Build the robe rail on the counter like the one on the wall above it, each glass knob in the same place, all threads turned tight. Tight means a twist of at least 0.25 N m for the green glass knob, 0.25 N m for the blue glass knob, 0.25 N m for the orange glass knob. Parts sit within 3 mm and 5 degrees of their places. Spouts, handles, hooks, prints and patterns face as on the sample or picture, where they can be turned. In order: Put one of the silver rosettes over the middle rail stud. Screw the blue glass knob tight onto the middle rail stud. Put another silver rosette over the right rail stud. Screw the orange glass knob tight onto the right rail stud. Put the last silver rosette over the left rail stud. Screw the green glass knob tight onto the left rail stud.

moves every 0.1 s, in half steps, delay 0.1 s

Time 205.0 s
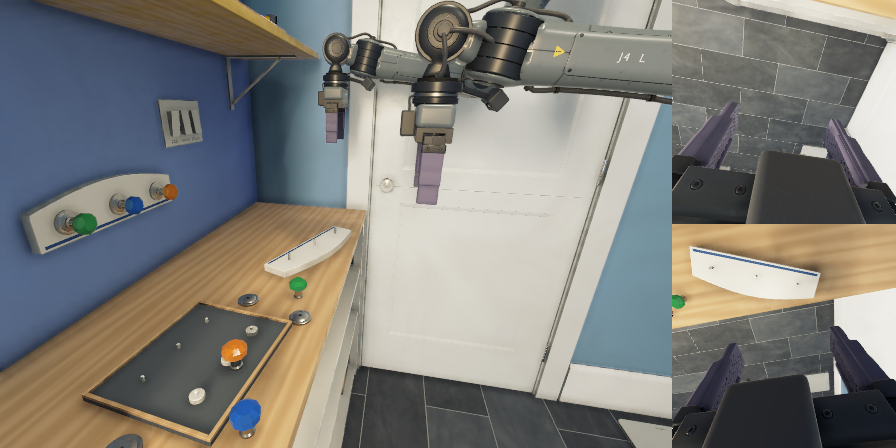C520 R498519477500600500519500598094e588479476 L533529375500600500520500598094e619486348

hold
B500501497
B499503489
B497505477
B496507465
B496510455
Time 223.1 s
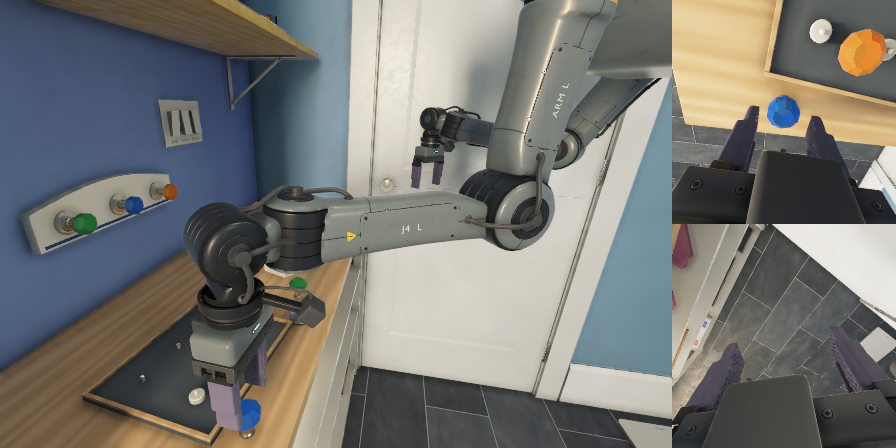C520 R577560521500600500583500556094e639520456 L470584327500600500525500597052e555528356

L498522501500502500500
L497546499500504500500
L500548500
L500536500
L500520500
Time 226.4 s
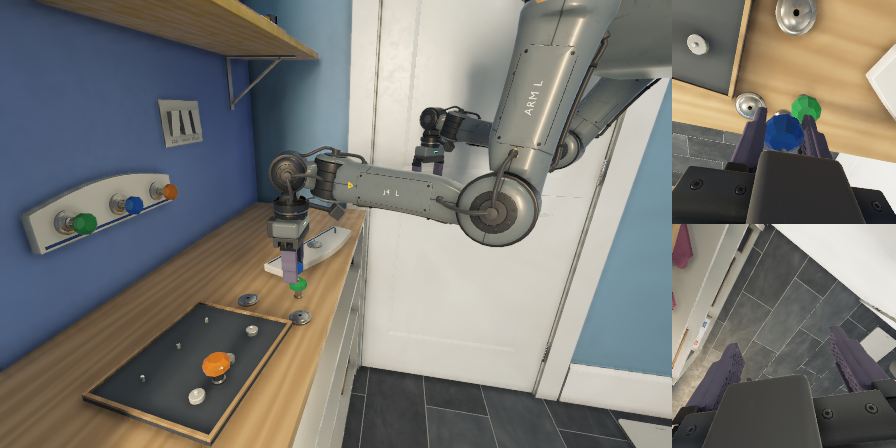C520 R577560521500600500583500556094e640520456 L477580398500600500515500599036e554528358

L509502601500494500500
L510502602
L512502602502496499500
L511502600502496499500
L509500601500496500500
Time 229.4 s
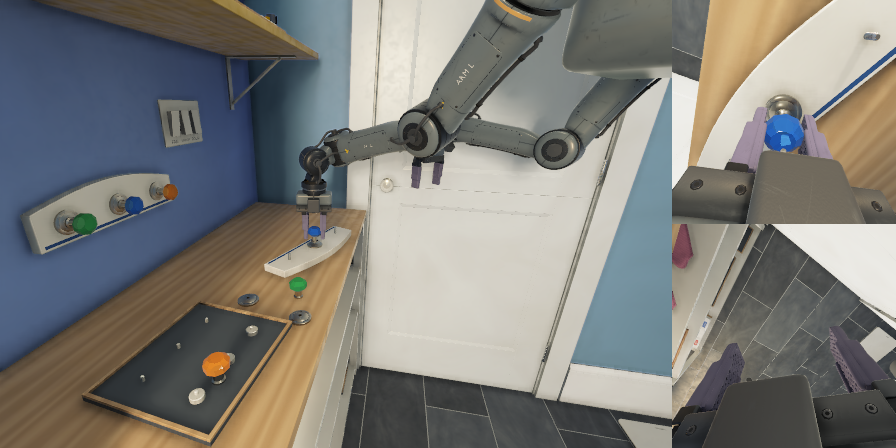C520 R577560520500600500583500556094e639520456 L484586464500600500400500499036e544506415

hold
L500506500500546500500
L500504500500590500500
L499504498502606499500
L501504497500608500500
L501504497500608500500
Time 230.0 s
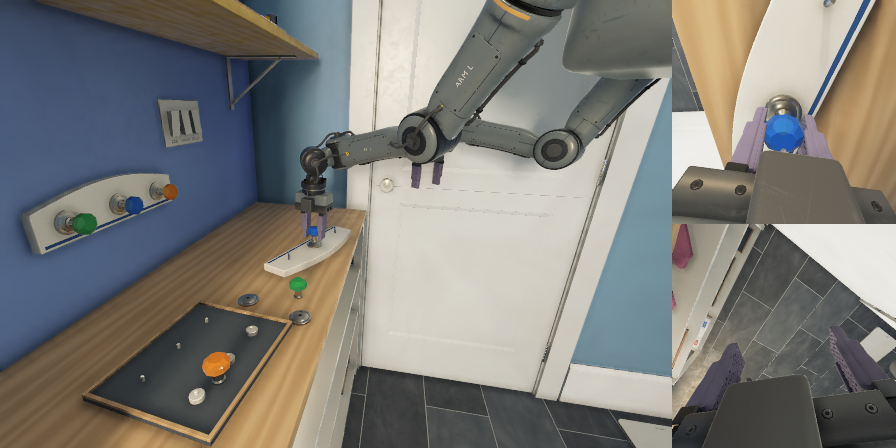C520 R577560521500600500583500556094e639520456 L484586464500600500413500550036e543509411

L501504497500608500500
L501504497500608500500
L502504499500608500500
L502506499500608500500
L501506497500608500500
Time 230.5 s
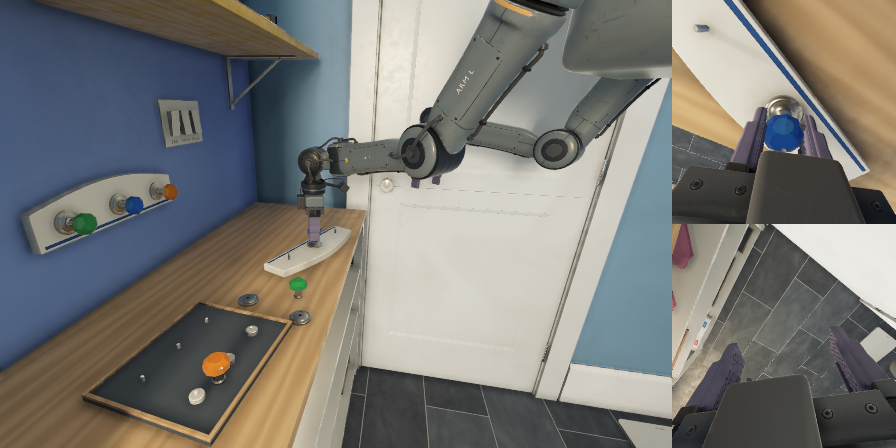C520 R577560521500600500583500556094e639520456 L484586465500600500497500600036e542515401

L501506497500608500500
L501506497500608500500
L501506497500608500500
L502506496500608500500
L502506496500608500500
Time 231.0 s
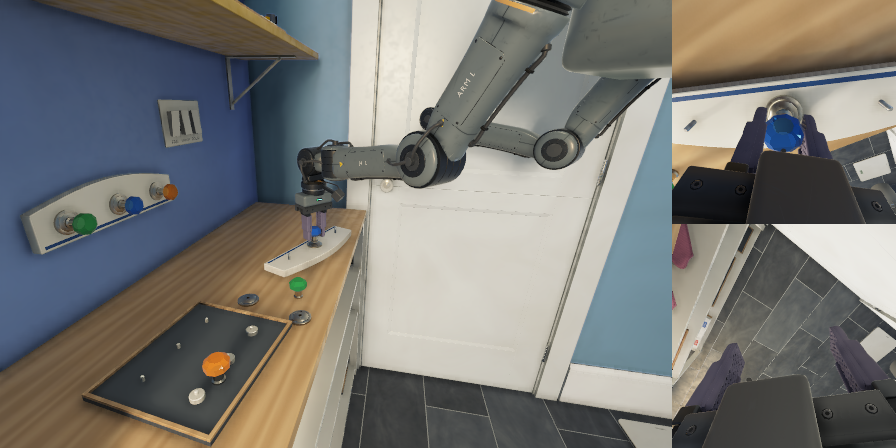C520 R577560521500600500583500556094e639520456 L484586465500600500583500555036e540518395

L502506496498608501500
L502506496498608501500
L501506497500608500500
L500506496500608500500
L500506496498608501500
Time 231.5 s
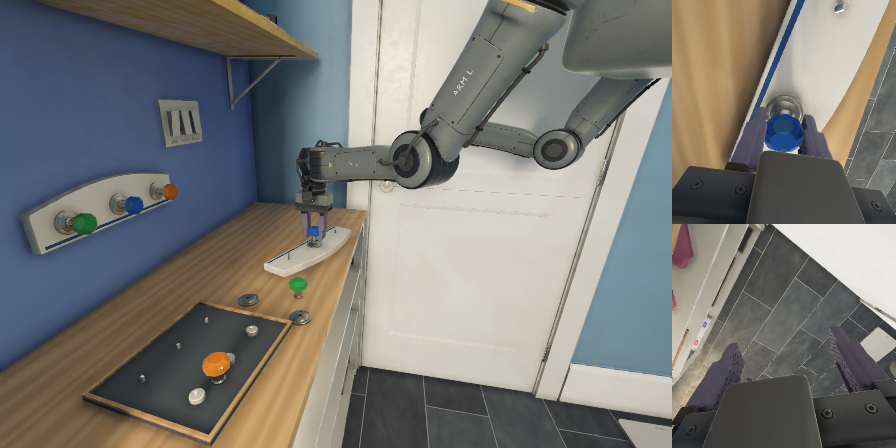C520 R577560521500600500583500556094e639520456 L484586465500600500591500458036e536517392

L500506496498608501500
L500506496500608500500
L500506496500608500500
L501506497501608502500
L501506497501608502500
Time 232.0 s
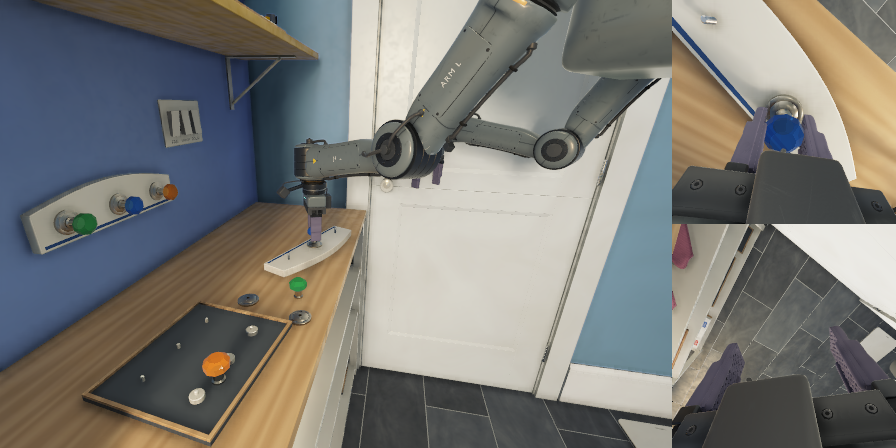C520 R577560521500600500583500556094e639520456 L484586465500600500512500401036e527514393

L501506497500608500500
L501506497500608500500
L500506496500608500500
L500506496500608500500e472478500
L500506496500600500500
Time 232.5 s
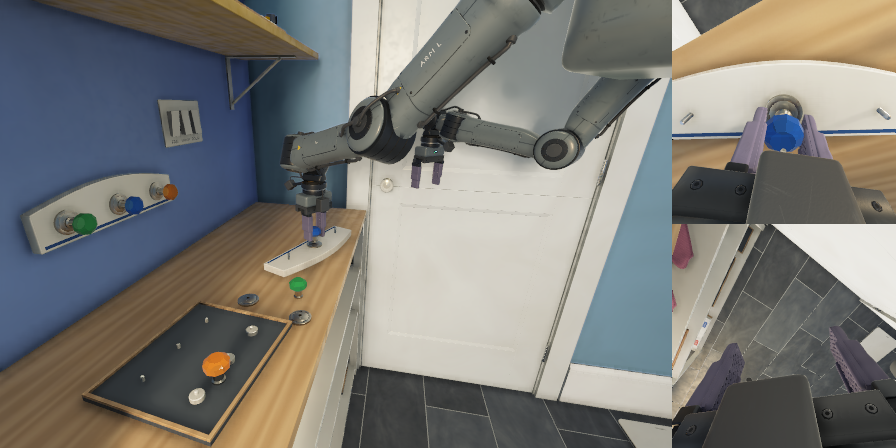C520 R577560521500600500583500556094e639520456 L484586464500600500429500430036e516506394

L501506497500562500500
L502506496500522500500
hold
L502506496500502500500
hold
L502506496500500500513
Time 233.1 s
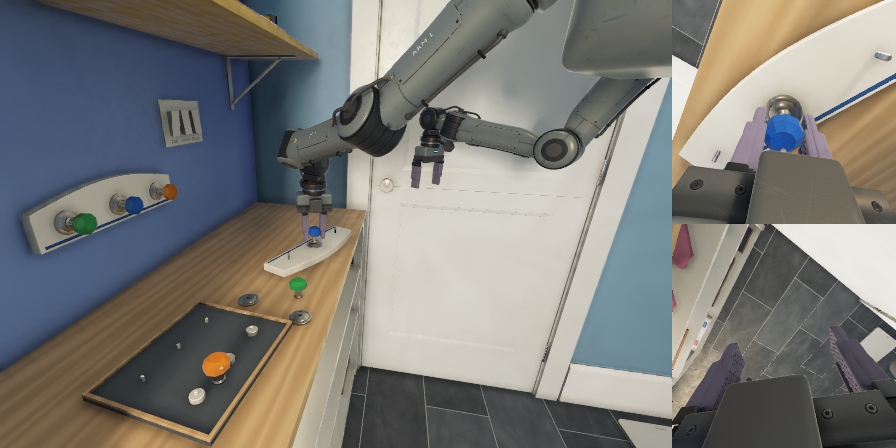C520 R577560521500600500583500556094e639520456 L484586464500600500402500481036e513503395

hold
hold
hold
hold
hold
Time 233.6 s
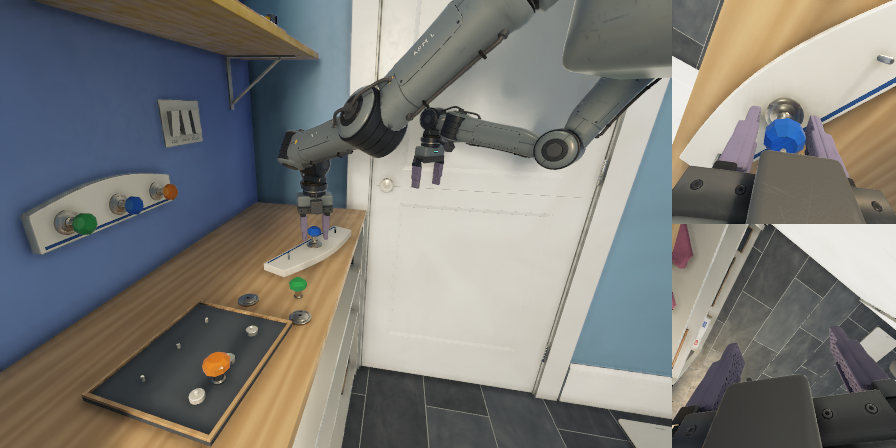C520 R577560521500600500583500556094e639520456 L485587464500600500402500481049e513503395

hold
hold
L498498501500456500500
L498498501500410500500
L502498499500396500500e531528494
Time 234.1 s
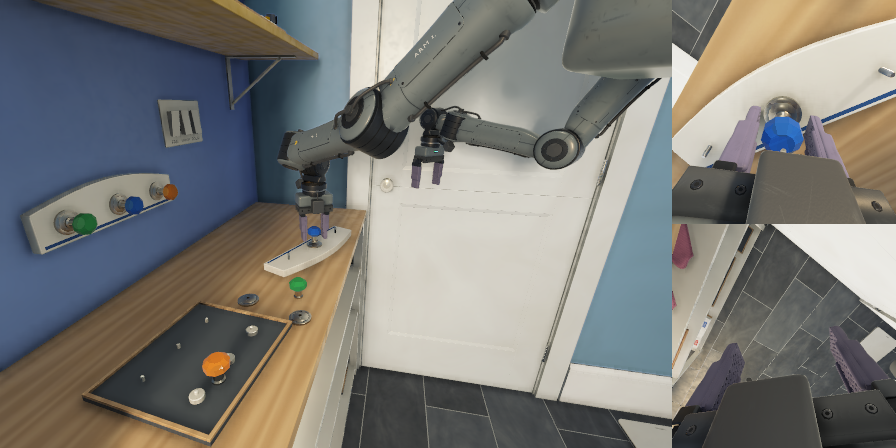C520 R577560521500600500583500556094e639520456 L484587464500600500409500459049e514504394

L503496501500394500500
L500498500500394500500
L498500501501394502500
L500500500498394501500e542528492
L502500499500394500500
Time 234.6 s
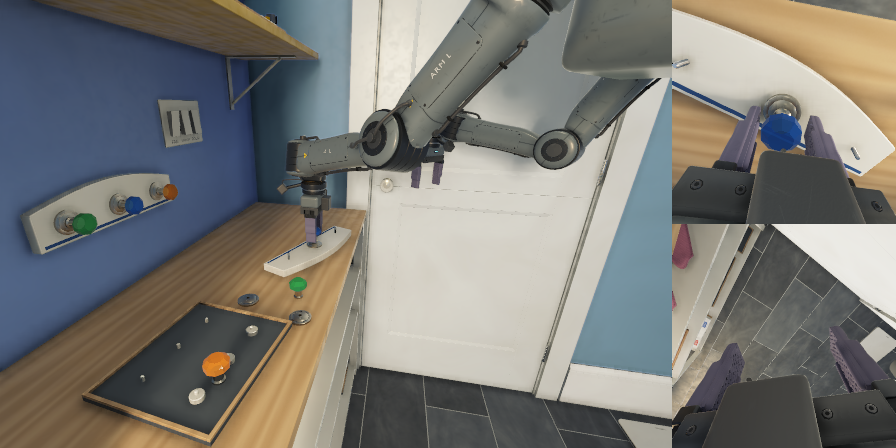C520 R577560521500600500583500556094e639520456 L484586464500600500488500401049e523511393

L500500500500396500500
L499500498498396501500
L501500502500396500500
L501500502501394502500
L500500500499394503500
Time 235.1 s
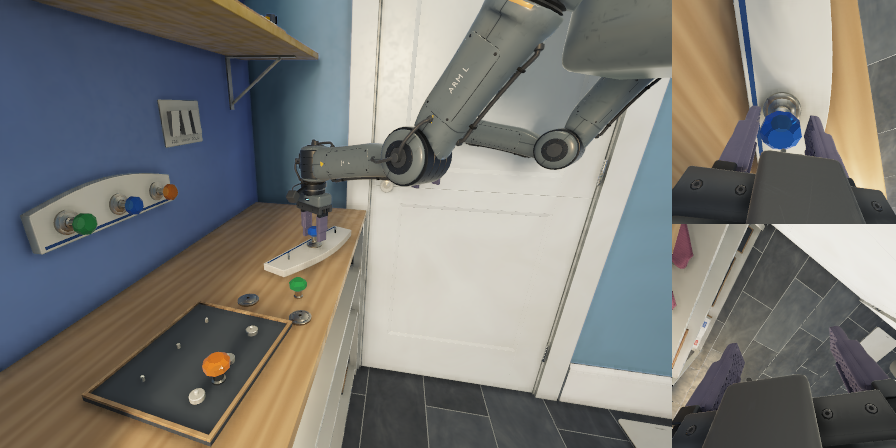C520 R577560521500600500583500556094e639520456 L484586464501600500578500437049e533516392

L498500501498396501500
L499500503500396500500
L500500500500396500500
L501502497500394500500
L500500500501394502500
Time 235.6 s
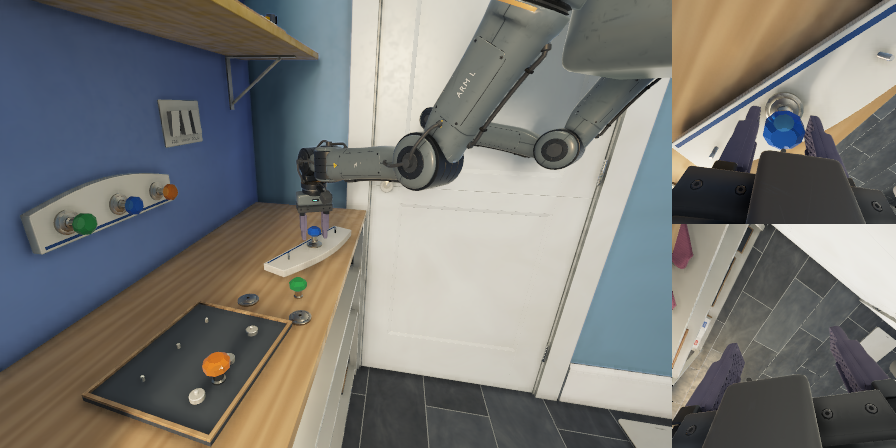C520 R577560521500600500583500556094e639520456 L484586464501600500594500533049e538518393

L499500503501396502500
L498500501500396500500
L500500500500394500500
L500500500498394501500
L500500500499396498500
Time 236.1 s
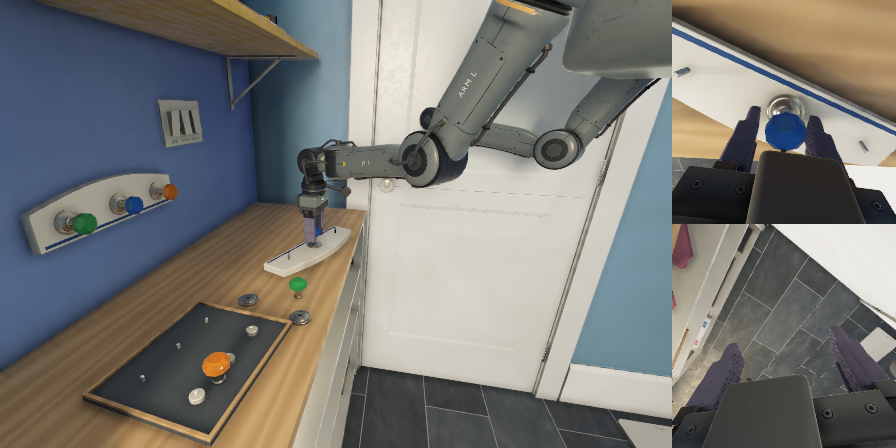C520 R577560521500600500583500556094e639520456 L484586464500600500521500598049e541518396

L499498503500396500500
L500500500498394501500
L500500500500394500500
L500500500500396500500
L500500500500396500500
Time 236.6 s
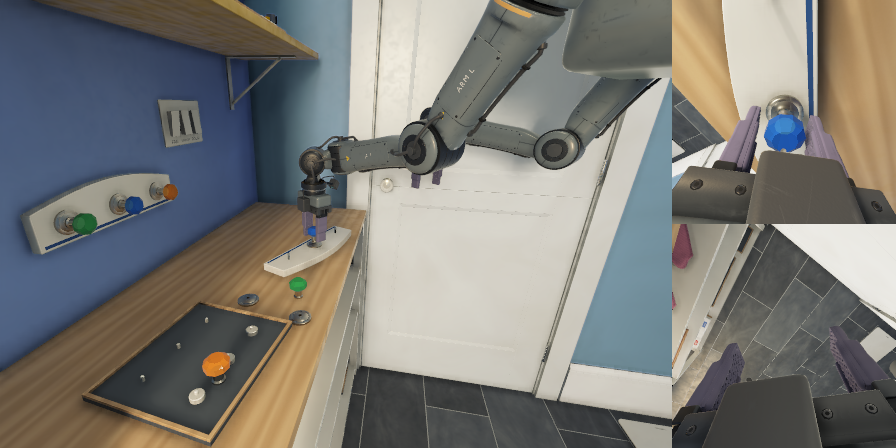C520 R577560521500600500583500556094e640520456 L484586464500600500436500576049e543513405

L500500500498396501500
L500500500498394501500
L500498500500394500500
L500498500500396500500
L500500500500396500500
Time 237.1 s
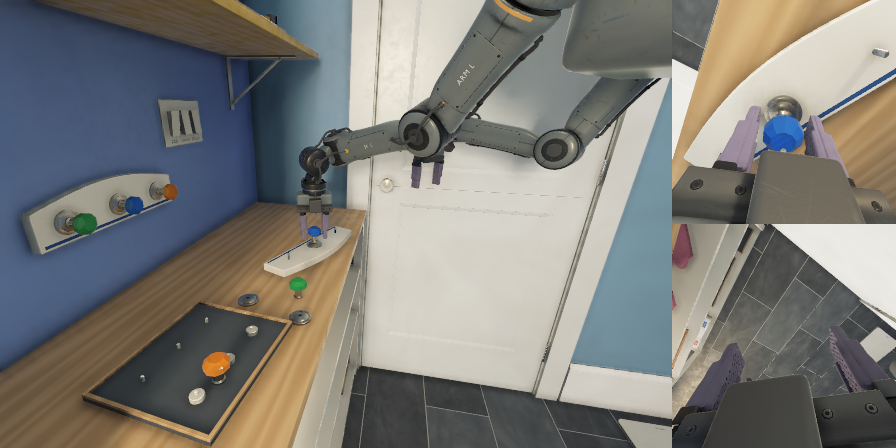C520 R577560521500600500583500556094e640520456 L484586464500600500403500476049e544506415

L500500500500402500500
L500500500500440500500
L500500500500480500500
hold
hold
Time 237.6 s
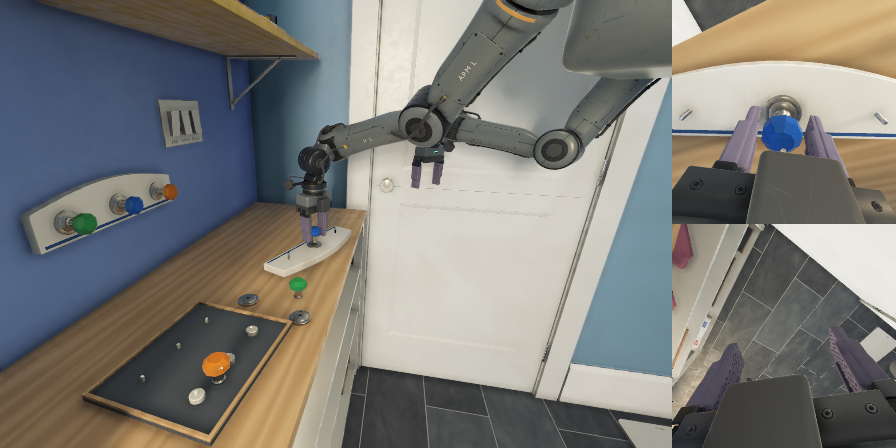C520 R577560521500600500583500556094e639520456 L485586464500600501432500427049e544501420

L497500502498500501478
L498500504
hold
hold
hold
hold
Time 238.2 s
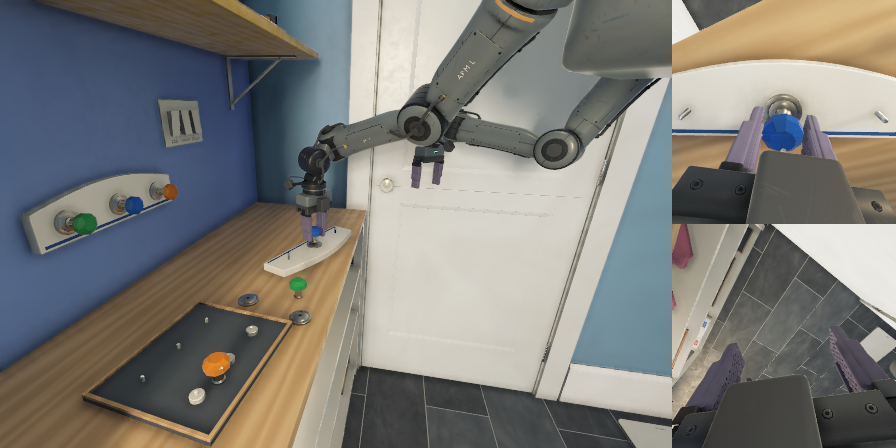C520 R577560521500600500583500556094e639520456 L484586465500600500432499427037e544500421

hold
hold
L498500501500546500500
L500502500500592500500e499522478
L500504500500606500500
L501504497500606500500
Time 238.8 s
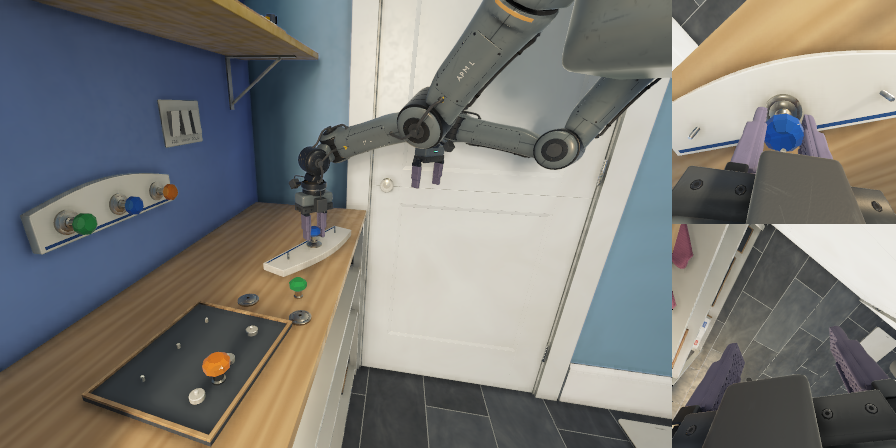C520 R577560521500600500583500556094e639520456 L484586465499600500411499454036e544502418

L501506497499606498500
L501506497499606498500e495530464
L501506497500606500500
L502506496500606500500
L502506496499606498500
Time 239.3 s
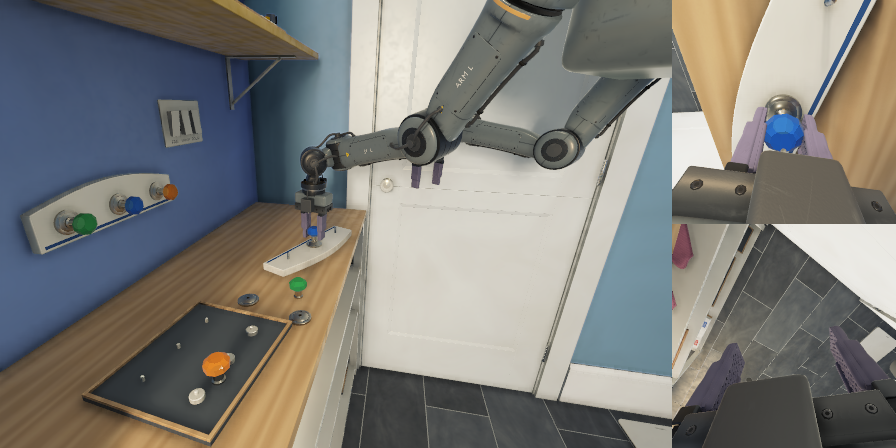C520 R577560521500600500583500556094e639520456 L484586465500600500414499551036e543510410

L502506496498606501500
L502506496498606501500
L502506496498606501500
L502506496498606501500
L501506497498606501500
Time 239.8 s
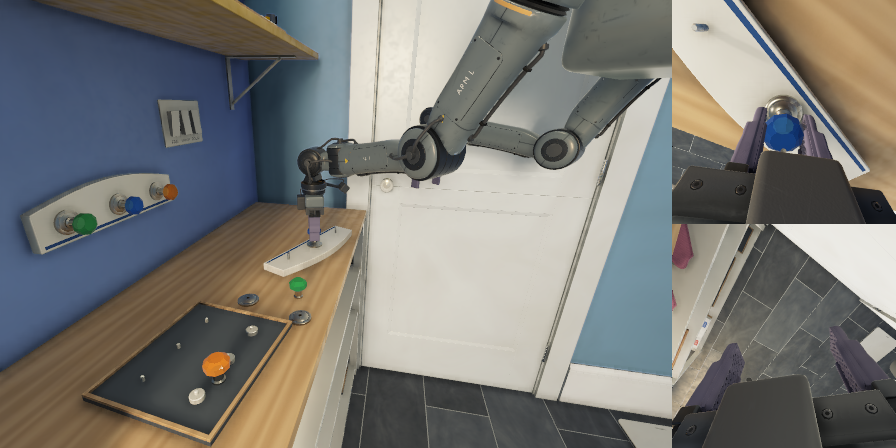C520 R577560521500600500583500556094e639520456 L484586465500600501488499599036e542516400

L500506496498606501500
L500506496498606501500
L500506496498606501500
L500506496498606501500
L500506496498606501500
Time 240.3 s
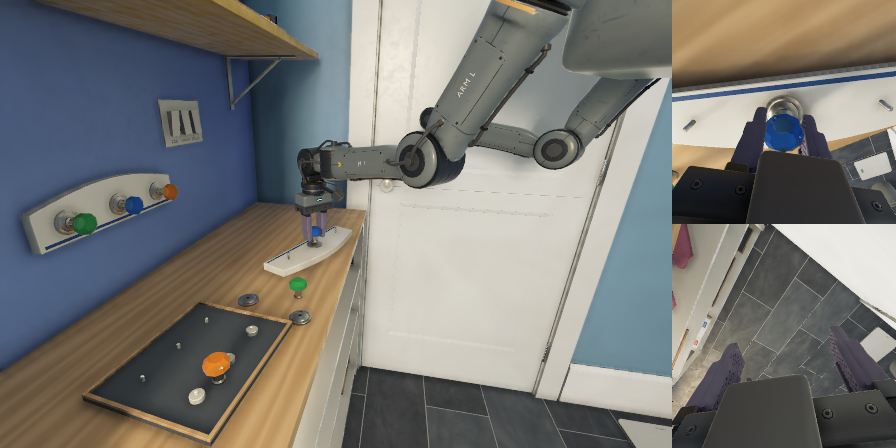C520 R577560521500600500583500556094e639520456 L484586465500600500584499554036e539518394

L500506496501606502500
L500506496501606502500
L500506496501606502500
L500506496501606502500
L501506497501606502500
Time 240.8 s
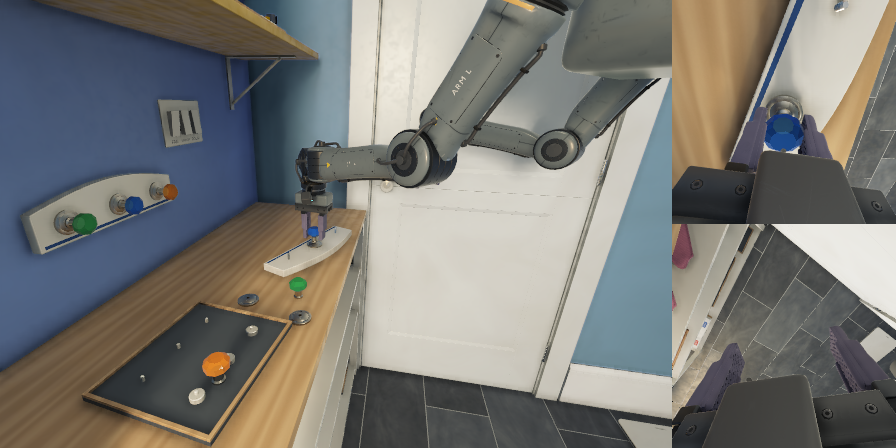C520 R577560521500600500583500556094e639520456 L484586465501600500594499466036e535517392

L501506497501606502500
L499506498501606502500
L499506498501606502500
L499506498500606500500
L499506498500606500500
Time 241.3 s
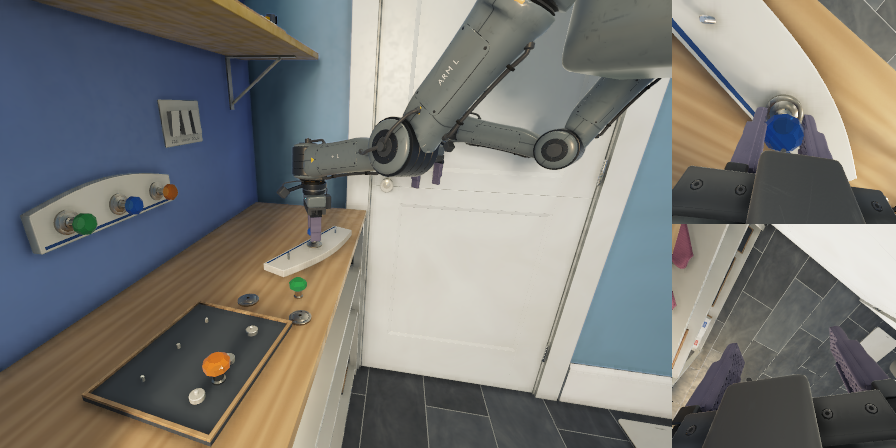C520 R577560521500600500583500556094e639520456 L484586465500600499521499402036e526513393

L501506497502606499500
L501506497502606499500
L502506499500606500500e471478502
L502506499500606500500
L502506499500598500500
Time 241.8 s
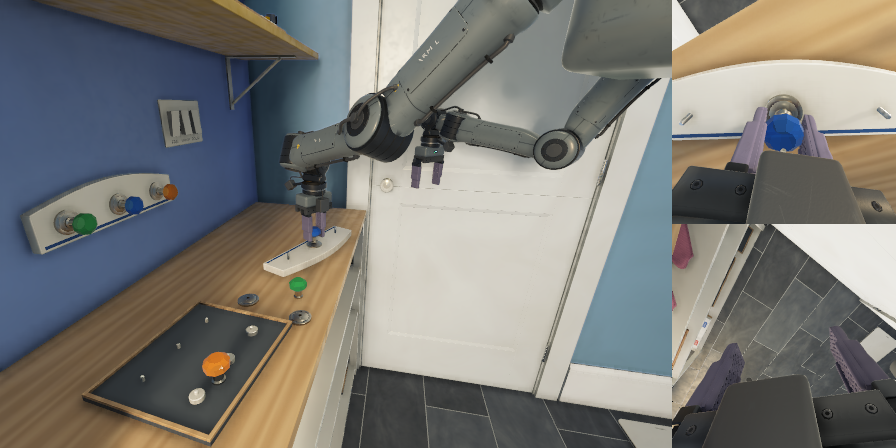C520 R577560521500600500583500556094e639520456 L484586465500600500421499438036e516505395

L502506499500560500500
L502506499500520500500
hold
hold
L503506498500500500513
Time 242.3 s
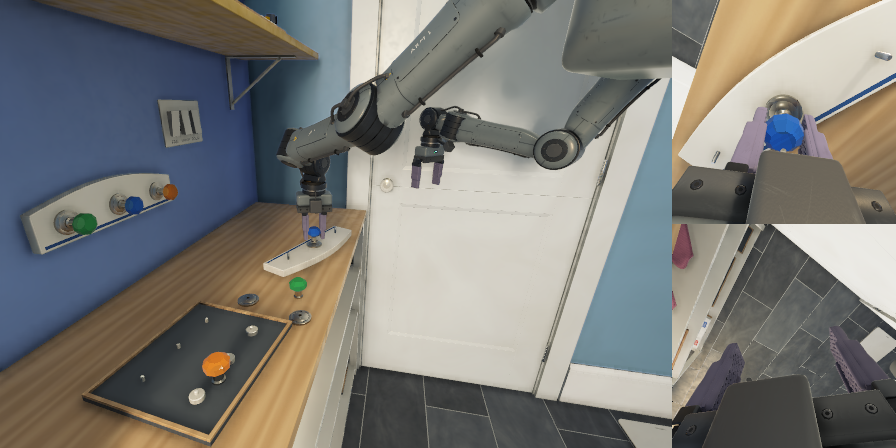C520 R577560521500600500583500556094e639520456 L484586465499600500402499482036e512502395

hold
hold
hold
hold
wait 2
L498500501
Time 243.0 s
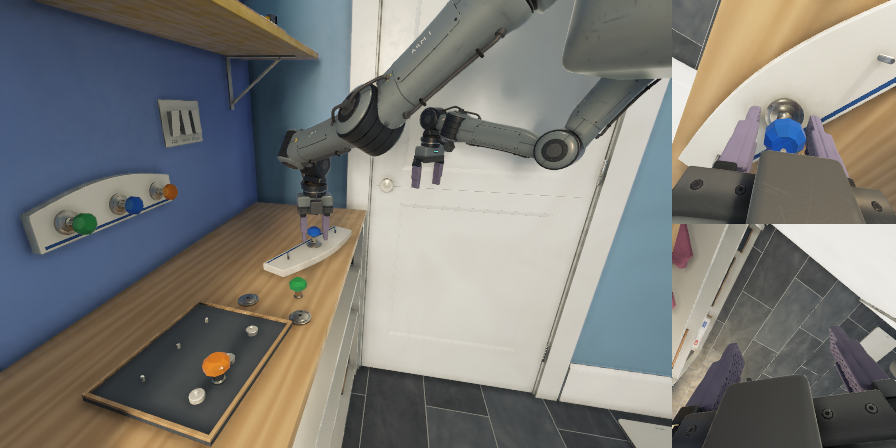C520 R577560521500600500583500556094e639520456 L485587464499600500402499482049e512502395

hold
hold
L500498500500454500500
L500496500502408499500e523522496
L501498502502396499500
L500498500500394500500
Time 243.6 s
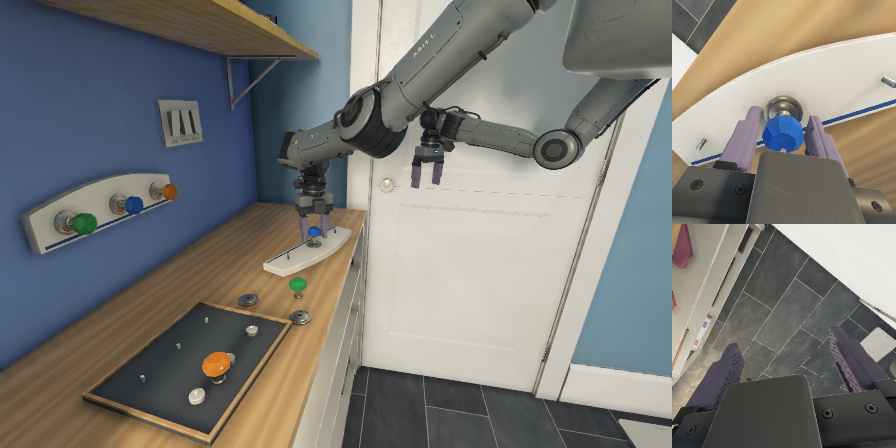C520 R577560521500600500583500556094e639520456 L484587465500600500414500449049e515504394

L500498500500394500500e536528495
L500498500500394500500
L501502497500394500500
L500500500498396501500
L500500500498396501500
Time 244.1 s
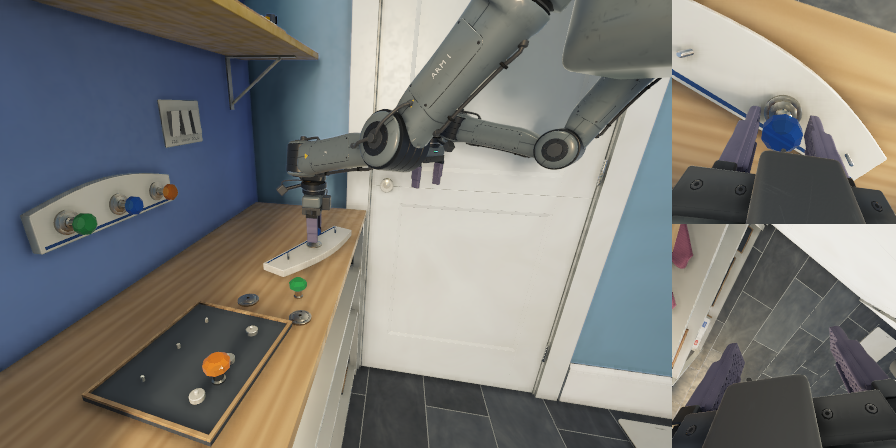C520 R577560521500600500583500556094e639520456 L484586464500600500498500400049e524511393

L501500502500394500500
L500502500500394500500
L500500500501396502500
L498498501501396502500
L500500500500396500500
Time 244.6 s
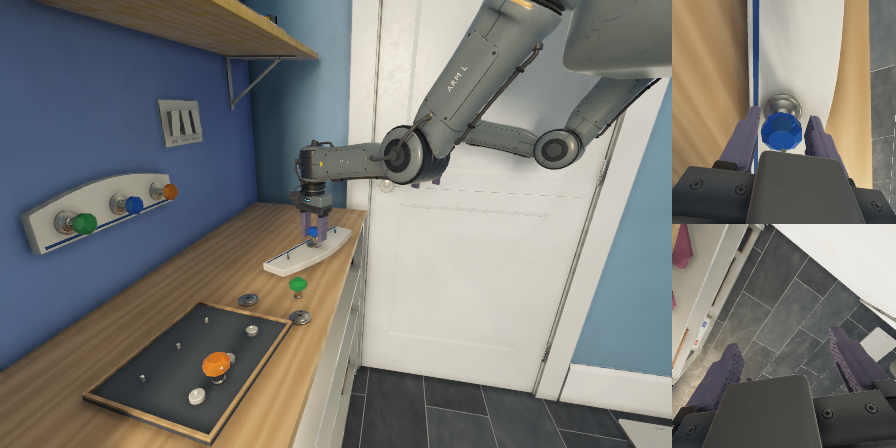C520 R577560521500600500583500556094e639520456 L484586464500600500584500445049e533516392

L500500500498396501500
L501500502498394501500
L500500500500394500500
L500500500500396500500
L500502500500396500500
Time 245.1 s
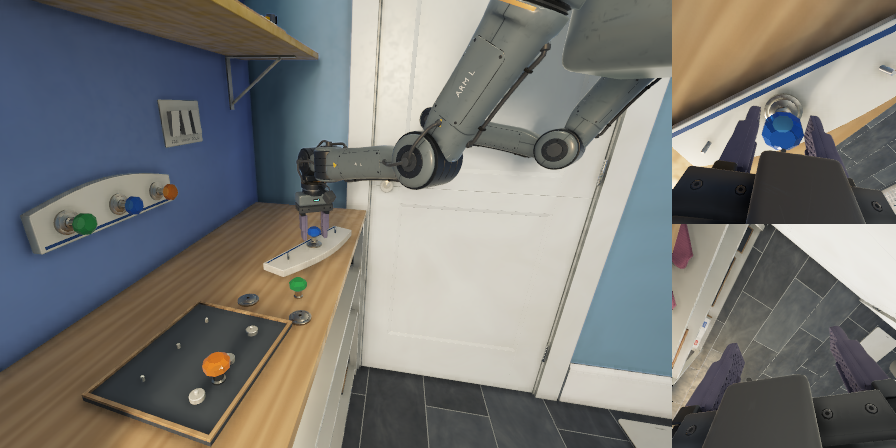C520 R577560521500600500583500556094e639520456 L484586464500600500590500543049e538518393

L498500501501394502500
L498500501498394501500
L500500500498396501500
L498498501500394500500
L500500500500394500500
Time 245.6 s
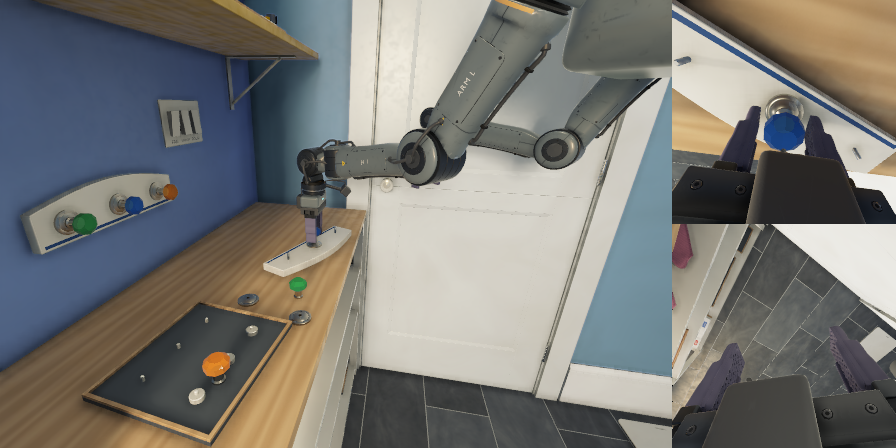C520 R577560521500600500583500556094e640520456 L484586465500600500512500599049e541517398

L500500500500396500500
L500500500500396500500e505478541
L500500500498396501500
L499500503498394501500
L498500501500394500500
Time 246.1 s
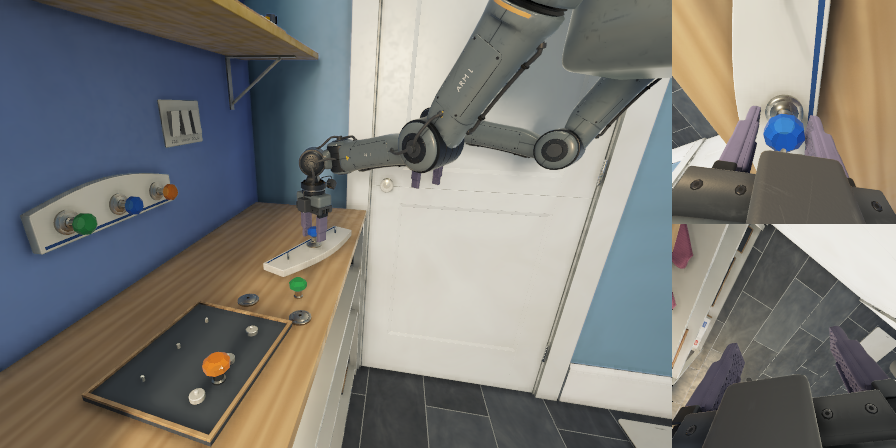C520 R577560521500600500583500556094e640520456 L484586465500600500422500562049e543511407

L500500500500396500500
L500500500498396501500
L500498500498394501500
L500498500500394500500
L500500500500404500500e500482516
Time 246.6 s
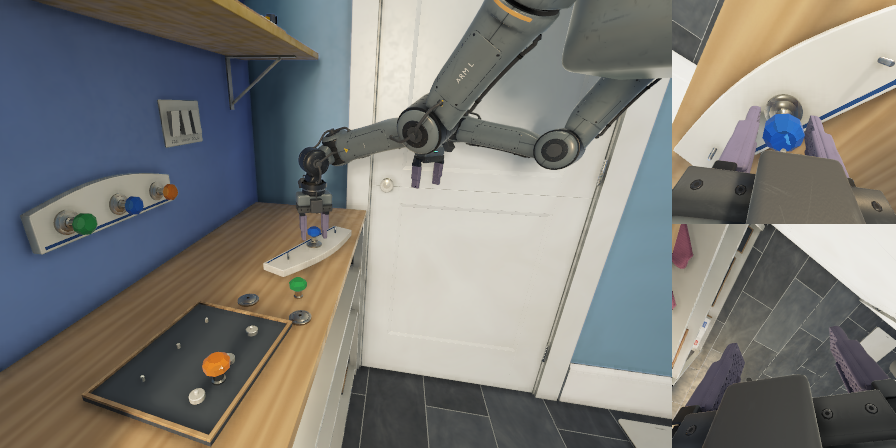C520 R577560521500600500583500556094e639520456 L484586465500600500406500466049e543503418

L500500500500440500500
hold
L500500500500498500500
hold
L500500500500500500478
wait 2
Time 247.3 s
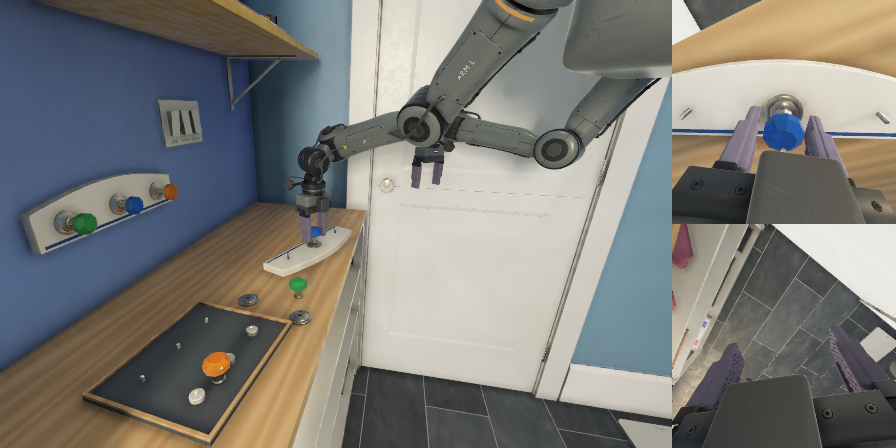C520 R577560521500600500583500556094e640519456 L484586465500600500432500427049e543501420

hold
hold
hold
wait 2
L499502498500546500500
L499504498500590500500
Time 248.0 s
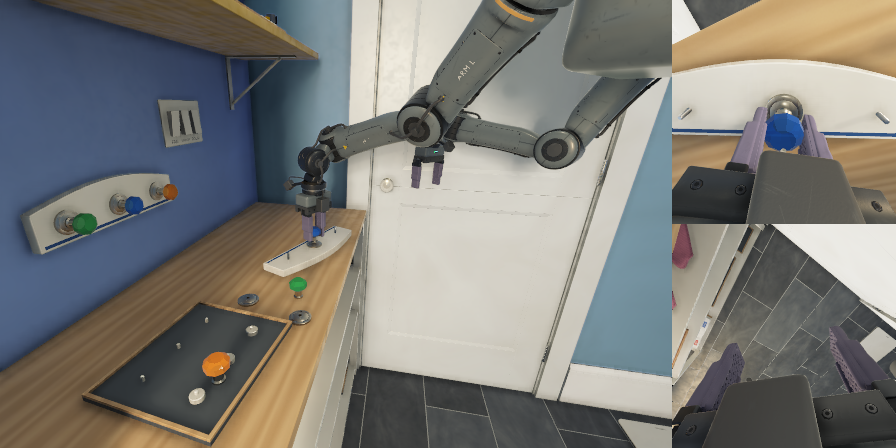C520 R577560521500600500583500556094e639519456 L484586465500600500432500427036e543501420

L501504497500606500500
L501506497500608500500
L501506497500608500500e499532466
L501506497500608500500
L501506497500608500500
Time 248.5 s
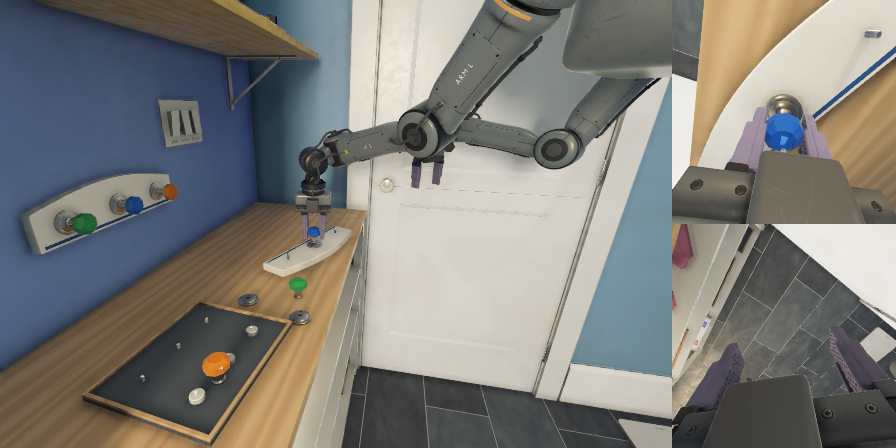C520 R577560521500600500583500556094e639520456 L484586465500600500401500512036e543507413

L502506499500606500500
L502506499500608500500
L502506496500608500500
L502506496500608500500
L502506496500608500500
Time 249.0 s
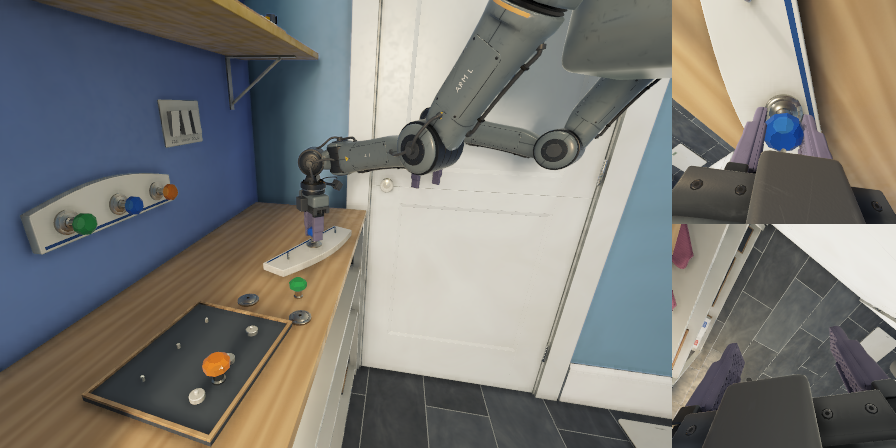C520 R577560521500600500583500556094e639520456 L484586465500600500458500591036e542514404

L502506496500608500500
L502506496500608500500
L502506496500608500500
L502506496500608500500
L502506496500608500500
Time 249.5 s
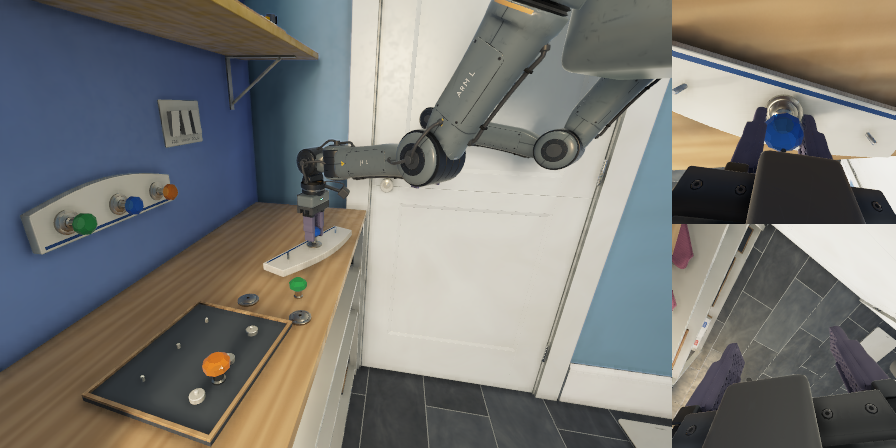C520 R577560521500600500583500556094e639520456 L484586465500600500555500583036e540517396

L501506497500608500500
L501506497500606500500
L501506497500606500500
L502506496500608500500
L501508497500608500500
